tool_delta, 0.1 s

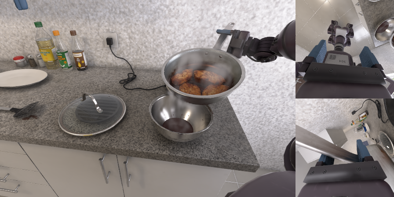R 281 176 647, -82 -1 58, -21 94 -28, 62. L -197 9 189, 0 100 0, 80 0 60, 94. Camera 1342, 0 58 82, 100 0 0

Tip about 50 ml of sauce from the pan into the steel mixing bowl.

R497497500500500509491 L499499500500500500500
